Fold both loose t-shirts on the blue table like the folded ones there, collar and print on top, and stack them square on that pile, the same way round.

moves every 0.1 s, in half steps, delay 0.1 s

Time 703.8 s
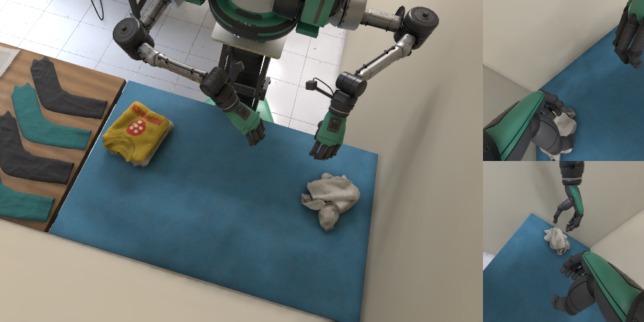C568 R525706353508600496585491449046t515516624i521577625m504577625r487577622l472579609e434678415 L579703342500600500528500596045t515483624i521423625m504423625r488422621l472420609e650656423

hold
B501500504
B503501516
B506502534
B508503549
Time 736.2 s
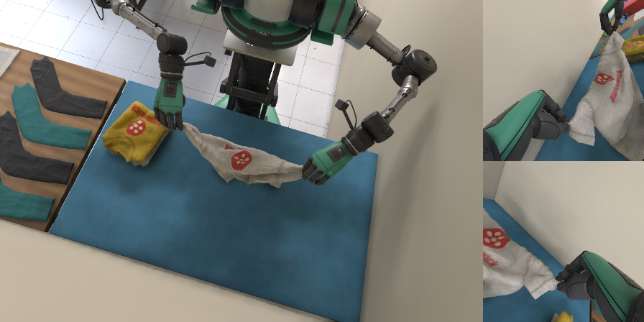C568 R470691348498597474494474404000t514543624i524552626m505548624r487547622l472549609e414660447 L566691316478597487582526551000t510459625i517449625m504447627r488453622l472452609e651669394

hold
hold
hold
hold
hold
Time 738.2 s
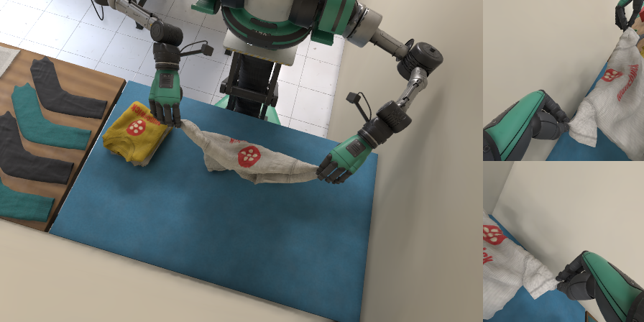C568 R470676343500592462501462408000t514543624i524552626m505548624r487547622l472549609e414658447 L572677311472593476571537559000t510459625i517449625m504447627r488453622l472452609e655665398

R498472486492496499500 L512472488495492505500
R498474486492496499500 L512474488495492505500
R500474486492496499500 L510474485495492505500
R500474484492496501500 L510474485495492505500
R499472482492496501500 L510474485493492505500
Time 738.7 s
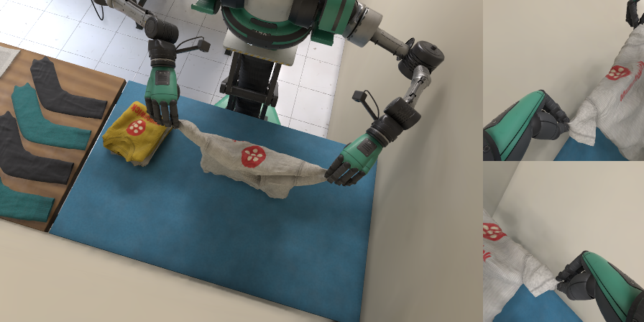C568 R470669339502590456503456410000t514543624i524552626m505548624r487547622l472549609e414658446 L575671307470590470565543562000t510459625i517449625m504447627r488453622l472452609e655664399

R498474484492496499500 L510474485493492505500
R498476484492496499500 L510474483495490505500
R499476482492496499500 L508476483495490505500
R499476480492496499500e503490492 L508476483495494505500
R499476480492496499500 L508476483495498505500
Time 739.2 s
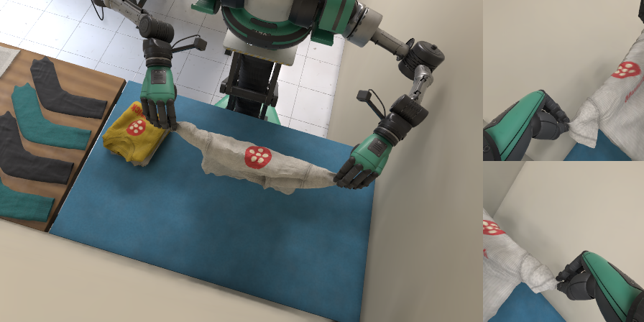C568 R470662333504586449507449414000t514543624i524552626m505548624r487547622l472549609e415657444 L577664302468587463558549565000t510459625i517449625m504447627r488453622l472452609e655664398

R497478479492498499500 L509476481495500505500
R497478477494498499500 L507478479495502505500
R497480475494498499500 L505478477493502505500
R497480475492496499500 L505478477493504505500
R497482475492496499500 L506480475495504505500
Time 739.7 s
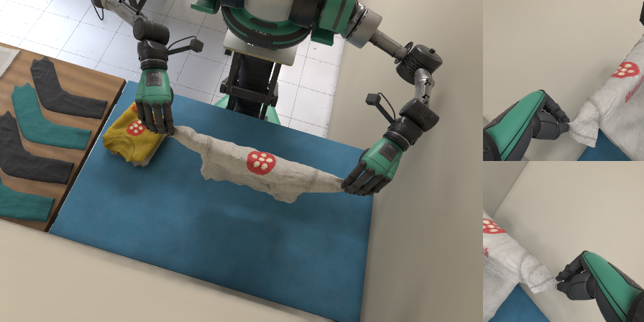C568 R469657327506583445509445417000t514543624i524552626m505548624r487547622l472549609e416656441 L579658297463584460556555562000t510459625i517449625m504447627r488453622l472452609e653665395

R495482475494498499500 L504482474495502503500
R497484475494498499500 L504482474495502503500
R497484477494498499500 L504480474495502505500
R495484477494498499500 L502482474495502505500
R497484477494498499500 L501484476495502503500
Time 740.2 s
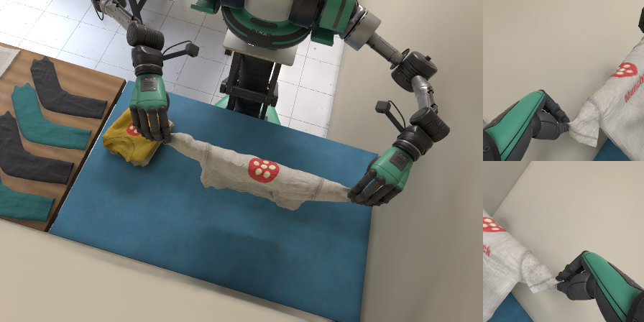C568 R468652320508580440511440421000t514543624i524552626m505548624r487547622l472549609e418656436 L579653289458580457555560558000t510459625i517449625m504447627r488453622l472452609e648666389

R497488477496498499500 L501486476495502503500
R497488479496498499500 L501486478495502503500
R497488481496498499500 L501488480495502503500
R498490484496498499500 L501488482
R498492484496498499500 L501490482498502502500
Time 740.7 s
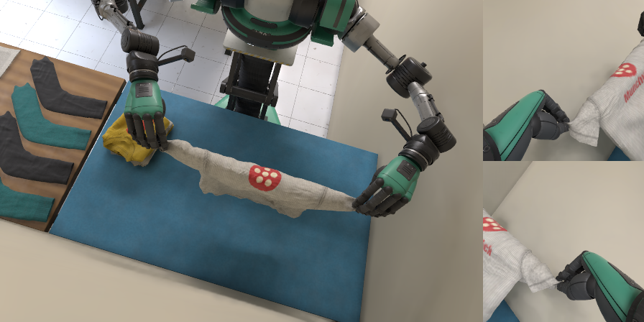C568 R467649315510578438512437423000t514543624i524552626m505548624r487547622l472549609e419655433 L579650283455578456555563555000t510459625i517449625m504447627r488453622l472452609e644667385

R498492486496498499500 L502492484498502502500
L501494492e497494495
hold
R500498502
hold
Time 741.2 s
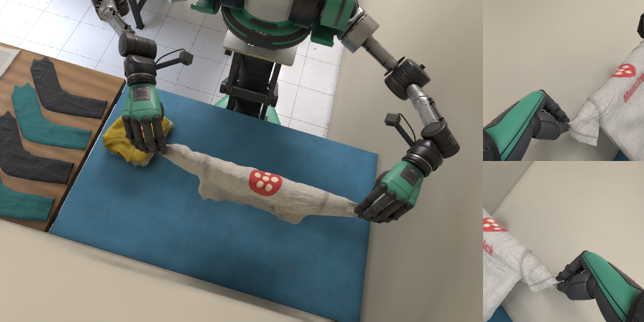C568 R467648312511577437512436424000t514543624i524552626m505548624r487547622l472549609e420656431 L579648280454577455555564554000t510459625i517449625m504447627r488453622l472452609e642666383

hold
hold
hold
hold
hold
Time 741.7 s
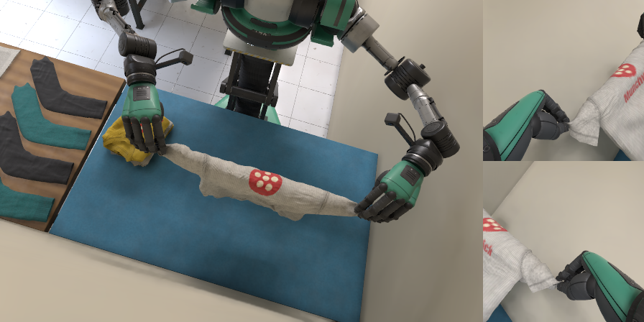C568 R467648312510577437512436424000t514543624i524552626m505548624r487547622l472549609e420656431 L579648280454577455555564554000t510459625i517449625m504447627r488453622l472452609e642666383

hold
hold
hold
hold
hold
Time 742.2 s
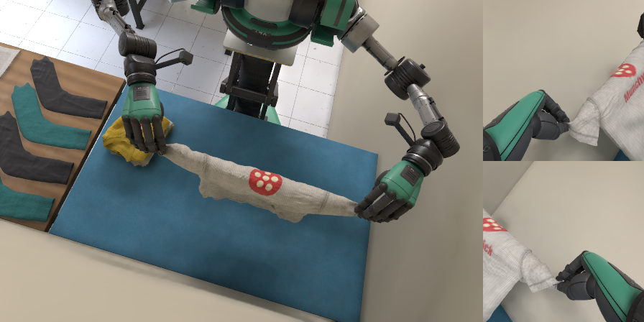C568 R467648312510577437512436424000t514543624i524552626m505548624r487547622l472549609e420656431 L579648280454577455555564554000t510459625i517449625m504447627r488453622l472452609e642666383

hold
hold
hold
hold
hold
hold
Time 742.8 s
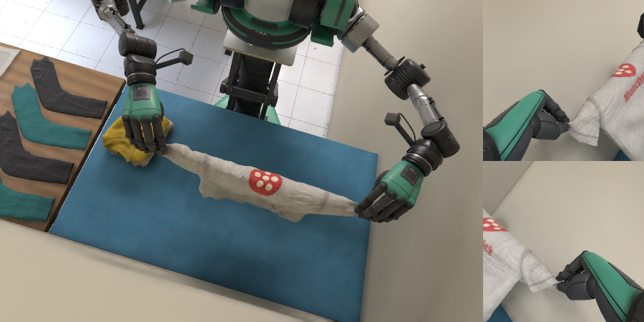C568 R467648312510577437512436424000t514543624i524552626m505548624r487547622l472549609e420656431 L579648280454577455555564554000t510459625i517449625m504447627r488453622l472452609e642666383

hold
hold
Le493514495
Le482530487
L498500500e472540484
Le468540483
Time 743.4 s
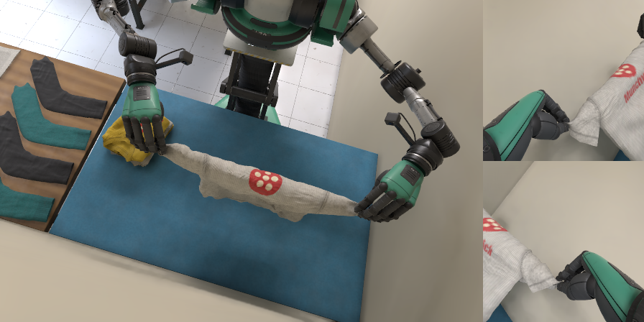C568 R467648312510577437512436424000t514543624i524552626m505548624r487547622l472549609e420656431 L579648280454577455555564554000t510459625i517449625m504447627r488453622l472452609e638672380

Le464538481
Re500494502 Le458538480
Le452536479
Le448532481
Le444530480
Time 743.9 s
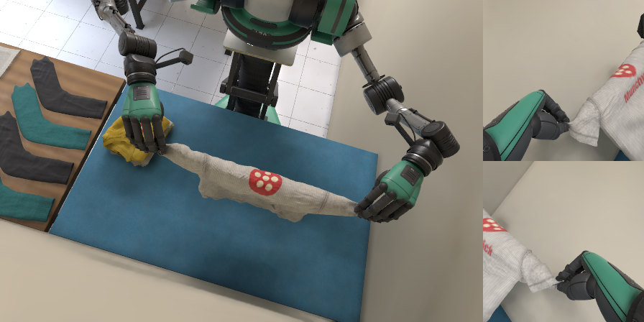C568 R467648312511576436512436425000t514543624i524552626m505548624r487547622l472549609e420655431 L579648280454577455555564554000t510459625i517449625m504447627r488453622l472452609e630680376

L500500500e440526479
Le450518483
hold
hold
hold
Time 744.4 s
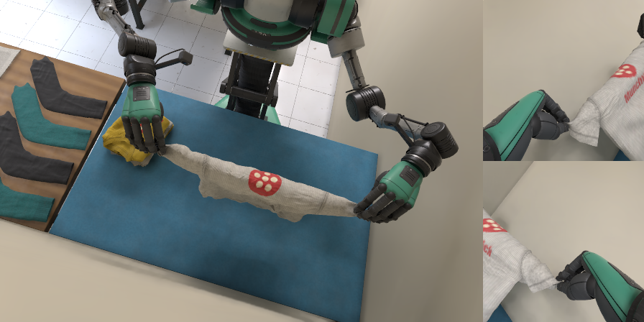C568 R467648312511577437512436424000t514543624i524552626m505548624r487547622l472549609e420655431 L579648280454577456555564554000t510459625i517449625m504447627r488453622l472452609e617685372

hold
hold
hold
hold
hold
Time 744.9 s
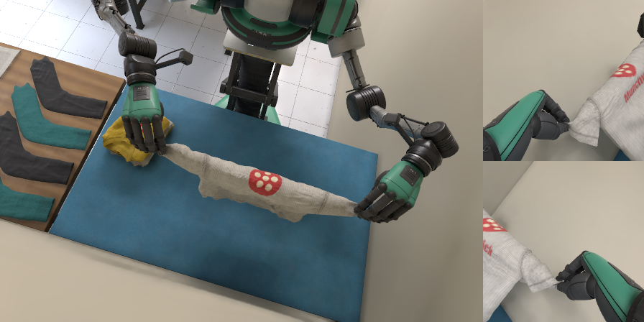C568 R467648312510577437512436424000t514543624i524552626m505548624r487547622l472549609e420655431 L579648280454577455555564554000t510459625i517449625m504447627r488453622l472452609e617685372

hold
hold
R499502496 L499502496498500500500
R495504489 L497504490
R496506485498502500500 L496506485
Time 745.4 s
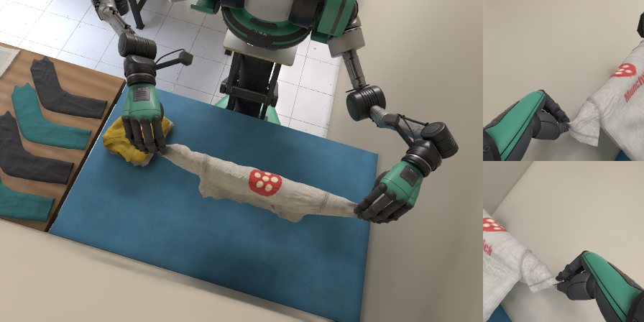C568 R467649311510577436512436424000t514543624i524552626m505548624r487547622l472549609e420655431 L579649280454577455555564553000t510459625i517449625m504447627r488453622l472452609e617685372

R496506483 L496506483500500502500
R494506483498502500500 L496508483
R494506483 L497506481498498502500
R497508481496500499500 L497506481498498502500
R495508481496502499500 L495508481498498502500
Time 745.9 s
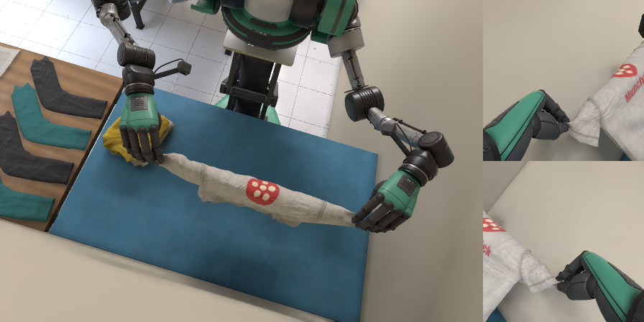C568 R466651307510576435511435425000t514543624i524552626m505548624r487547622l472549609e421656428 L578651275453576454554565553000t510459625i517449625m504447627r488453622l472452609e615684371

R493510481 L495510479
R493510479498502500500 L495512479498500502500
R495512477496502499500 L495512479498500502500
R495512477 L495512479497498504500
R493512479496502499500 L495512477
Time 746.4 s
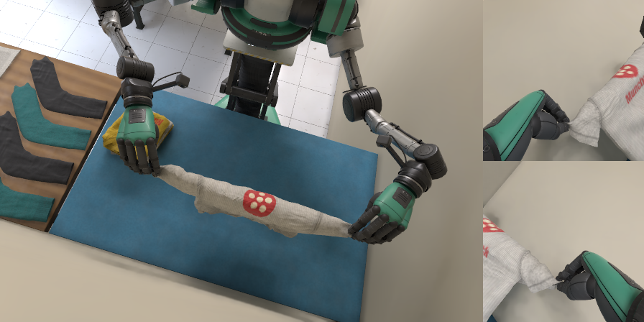C568 R464654301509574433510432427000t514543624i524552626m505548624r487547622l472549609e423658425 L576654269453574453552567553000t510459625i517449625m504447627r488453622l472452609e613683370

R493514479 L495514477498498502500
R493514477496502499500 L493514477496498501500
R491516477 L493516477
R493516477496502499500 L495518477498498502500
R493518477 L495518477497498504500
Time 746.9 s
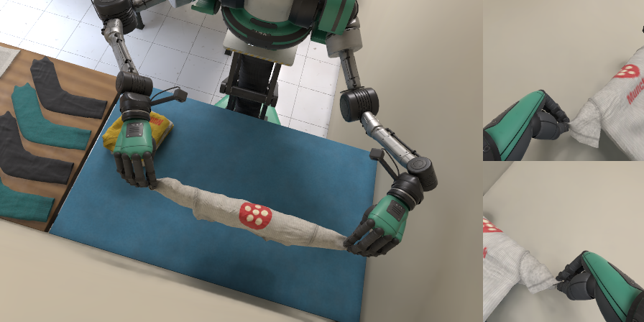C568 R462658294508572431509431429000t514543624i524552626m505548624r487547622l472549609e425660422 L575658262452572450550569552000t510459625i517449625m504447627r488453622l472452609e610682369

R493518475496502499500 L495518477497498504500
R493520475 L493518475498498502500
R493520475496502499500 L492522473498498502500
R492522473496502499500 L492522473498496502500
R490524470496504499500e514506484 L494524473498496502500
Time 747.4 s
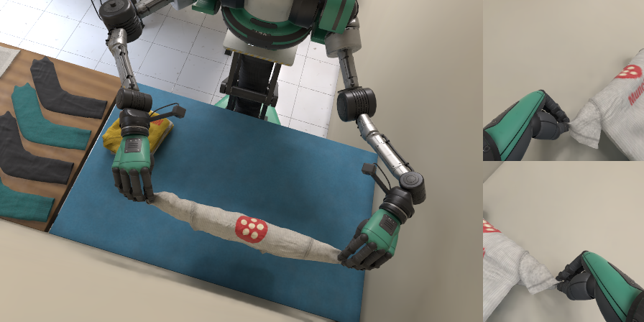C568 R460663287507570429508428431000t514543624i524552626m505548624r487547622l472549609e429663418 L572664255451570448548571551000t510459625i517449625m504447627r488453622l472452609e606680367

R492526473e517506482 L494526473498496502500
R493526475498502500500 L494528473496496501500
R493528477496502499500 L493526477496496501500
R493528481496502499500 L495530481
R494526485496502499500 L496526485498498502500
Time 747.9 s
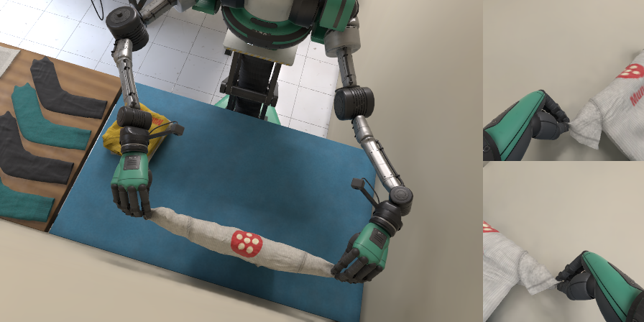C568 R458672279506568427506427432000t514543624i524552626m505548624r487547622l472549609e434668413 L570672248452568445545573551000t510459625i517449625m504447627r488453622l472452609e602676366

R499526494 L499526496498498502500
R500528502498502500500 L502526502
R501526510 L505528511
R504526517 L506528515
R503524521 L505526519
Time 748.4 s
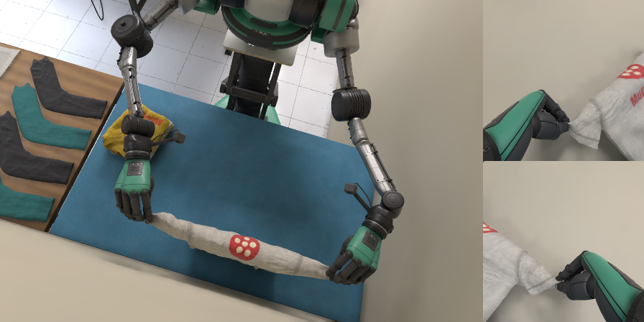C568 R458679280505567426505425434000t514543624i524552626m505548624r487547622l472549609e435673413 L570679248452567444544574551000t510459625i517449625m504447627r488453622l472452609e601680366

R505522521 L505520523
R507516525502500500500 L507516525
R508510527 L508510527502500498500
R509506534504500501500 L509506534
R511506538 L509506538502500498500
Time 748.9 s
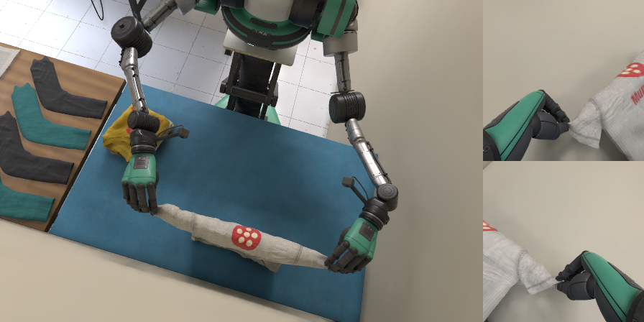C568 R460684286505568426505426433000t514543624i524552626m505548624r487547622l472549609e432679418 L572683254452568444544573551000t510459625i517449625m504447627r488453622l472452609e604691371

R510504542504500501500 L510506542504500499500
R510506544 L512504544504500499500
R512504542504500499500e478498529 L512504542502500498500
R513508540e480496526 L511506540502502498500
R509506538504498501500e485500524 L509506538502502498500
